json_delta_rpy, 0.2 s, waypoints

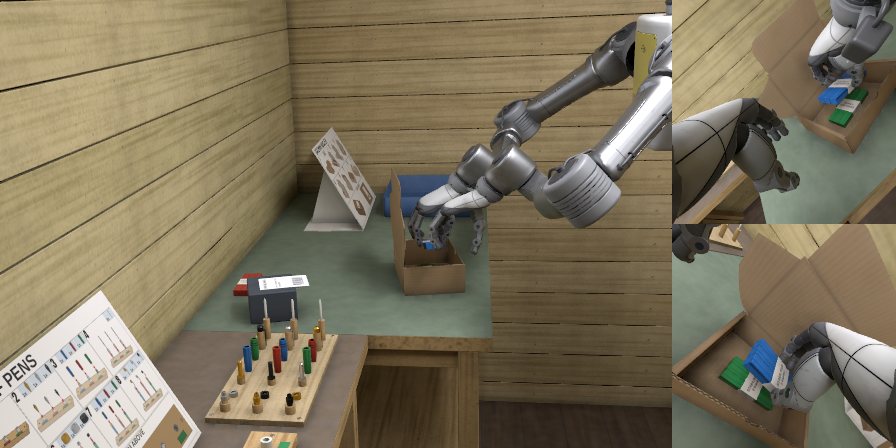R 605 -71 108, 8 -20 -98, 98 19 4, 41, tips 14 23 134, 25 81 136, 6 79 135, -12 73 131. L 536 118 152, 9 -3 -100, -97 23 -9, 61, tips 12 -12 134, 25 -89 135, 7 -90 135, -11 -90 131. Base. Camera 500 1900 720, 17 -95 -27, -99 -16 -5

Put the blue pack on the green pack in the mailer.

{"right": {"position": {"x": 2.2, "y": 0.4, "z": -7.5}, "rotation": {"roll": 0.0, "pitch": 0.0, "yaw": 0.1}, "grip": 0.25, "thumb": {"thumb_x": -1.0, "thumb_y": 20.0, "thumb_z": -5.0}, "index": {"index_x": -1.4, "index_y": -15.0, "index_z": -3.3}, "middle": {"middle_x": 0.5, "middle_y": -5.0, "middle_z": -1.1}, "ring": {"ring_x": 0.0, "ring_y": -0.6, "ring_z": 0.0}}, "left": {"position": {"x": 0.3, "y": 0.6, "z": -0.2}, "grip": 0.60, "thumb": {"thumb_x": 0.3, "thumb_y": 0.0, "thumb_z": 0.0}, "index": {"index_x": 0.0, "index_y": -0.1, "index_z": 0.0}, "middle": {"middle_x": 0.0, "middle_y": -0.8, "middle_z": 0.0}, "ring": {"ring_x": 0.0, "ring_y": -0.2, "ring_z": 0.0}}}
